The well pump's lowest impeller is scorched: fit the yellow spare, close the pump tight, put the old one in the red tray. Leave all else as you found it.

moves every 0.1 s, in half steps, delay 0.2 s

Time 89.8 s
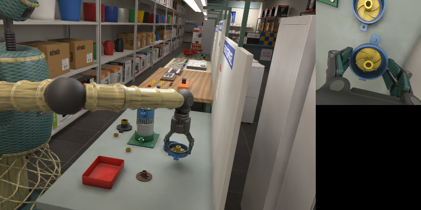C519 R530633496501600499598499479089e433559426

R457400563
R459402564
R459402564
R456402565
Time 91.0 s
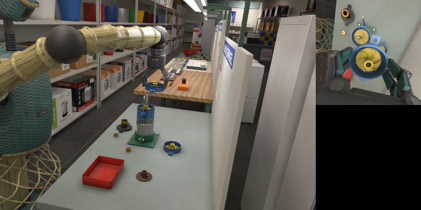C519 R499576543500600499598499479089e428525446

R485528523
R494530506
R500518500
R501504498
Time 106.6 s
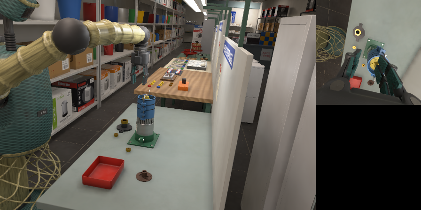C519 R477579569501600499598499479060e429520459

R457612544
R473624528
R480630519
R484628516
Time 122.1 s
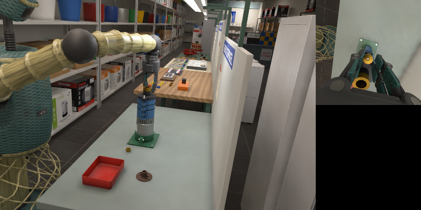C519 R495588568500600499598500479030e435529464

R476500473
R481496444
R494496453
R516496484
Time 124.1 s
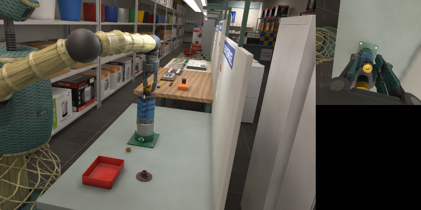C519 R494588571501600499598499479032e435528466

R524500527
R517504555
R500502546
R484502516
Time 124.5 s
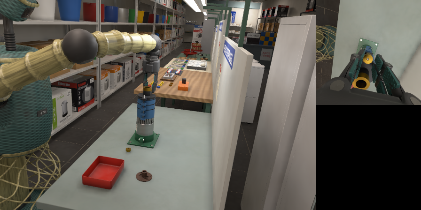C519 R495588568500600499598500479030e435529464

R476500473
R480498445
R496498454
R516496484
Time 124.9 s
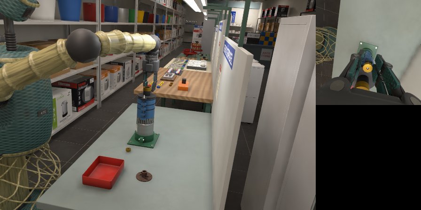C519 R494588571501600499598499479032e435528466

R524500527
R519502556
R500502546
R484502516
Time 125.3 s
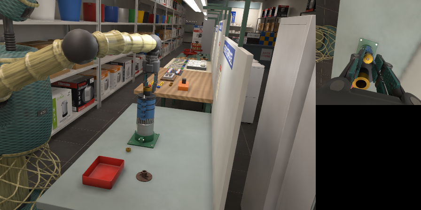C519 R495588568500600499598500479030e435529464

R476500473
R480496445
R494496453
R516496484
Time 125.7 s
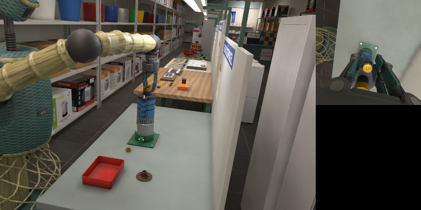C519 R494588571501600499598499479031e435528466

R524500527
R519504556
R508502543
R498502515
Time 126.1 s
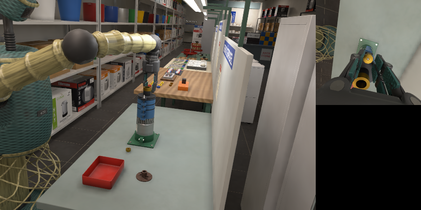C519 R495588568500600499598500479030e435529464

R494500499
hold
hold
R499500502
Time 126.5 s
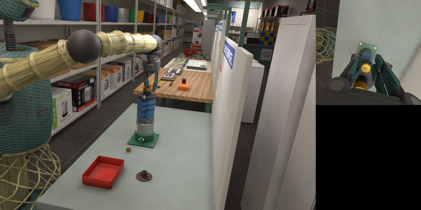C519 R495588573500600499598500479030e435529469

hold
R492500502
R486500501
R482500474
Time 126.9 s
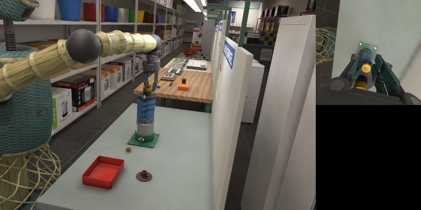C519 R495588573500600499598500479030e435529469

R482498446
R494498453
R517498482
R524500527
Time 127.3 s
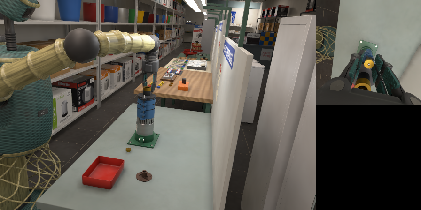C519 R493588568501600499598499479030e434528463

R519502556
R500502544
R484500516
R476498473
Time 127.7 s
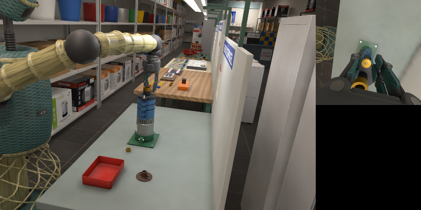C519 R496588571499600499598500479031e435529468

R480496445
R496496454
R516496484
R523500529
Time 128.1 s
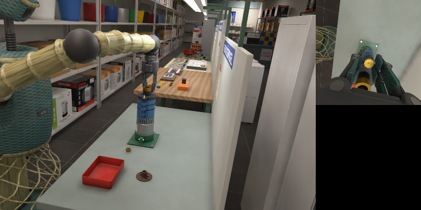C519 R493588567501600499598499479031e434528462

R519504556
R508504543
R498502515
R495500502
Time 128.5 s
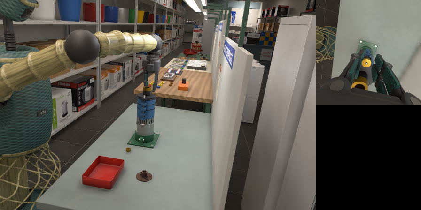C519 R496588571499600499598500479031e435529468

hold
hold
hold
R501486498
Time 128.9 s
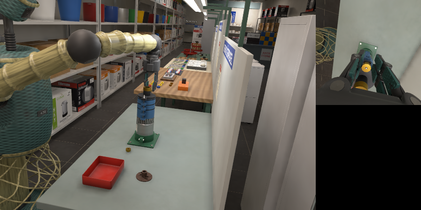C519 R495588573500600499598500479030e435529469

R499468497
R495444493
R491430479500498500500
R478440449500496500500
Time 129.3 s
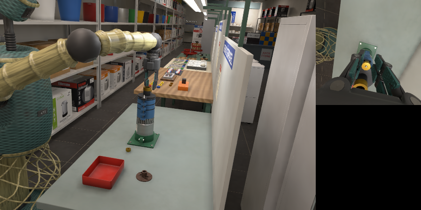C519 R495585573500600499598500479030e435528469

R468462418500494500518
R460482392500494500500
R453494379500492500500
R450504377500490500500
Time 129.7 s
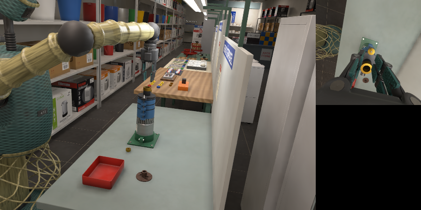C519 R491572562501600499598499482036e430522459

R453516379499492502500
R460544395499492502500
R467576417499490502500
R476606441498490503500
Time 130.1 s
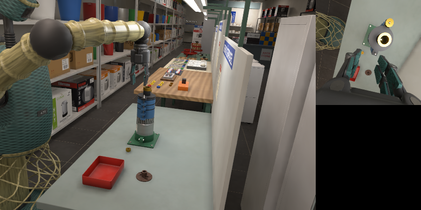C519 R480573536501600499599498488048e420522432

R485622462499492502500e506564453
R489628471499492502500
R489628471499492502500
R487628474500492500500
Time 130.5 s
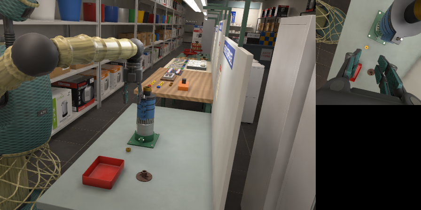C519 R475594522501600499600499495048e417533416

R489626478500492500500
R494614485e513562485
R497598494
R498568499
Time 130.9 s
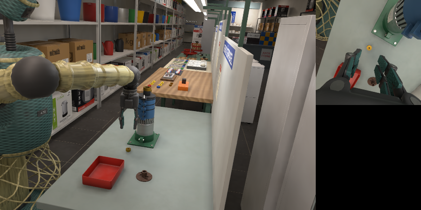C519 R473623516500600499600500501048e419546410

R498540499
R500516500
R500504500
hold
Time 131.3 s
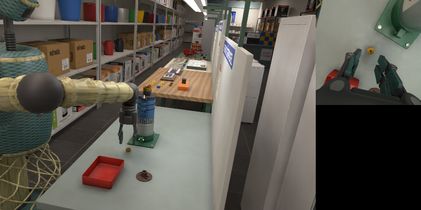C519 R472639515500600499600500502048e422555409

hold
R502508501500500500490
R503522502
R505540503
